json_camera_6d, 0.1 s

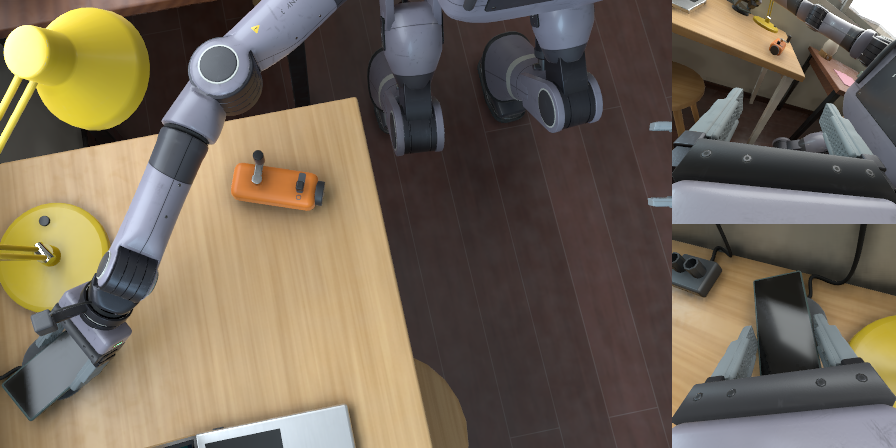R -387 192 1045, -58 62 53, -66 -74 14, 69. L 453 -84 1025, -99 0 17, -1 -100 -8, 94. Camera 1105, 0 -21 -98
{"right": {"position": [-0.387, 0.192, 1.045], "rotation": [-0.473, 0.268, -0.840, -0.661, -0.738, 0.136], "gripper": 0.069}, "left": {"position": [0.453, -0.084, 1.025], "rotation": [-0.171, 0.080, -0.982, -0.011, -0.997, -0.079], "gripper": 0.094}}

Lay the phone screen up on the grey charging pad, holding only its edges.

{"right": {"position": [-0.386, 0.193, 1.050], "rotation": [-0.472, 0.267, -0.840, -0.661, -0.738, 0.137], "gripper": 0.059}, "left": {"position": [0.453, -0.084, 1.025], "rotation": [-0.171, 0.079, -0.982, -0.010, -0.997, -0.079], "gripper": 0.094}}
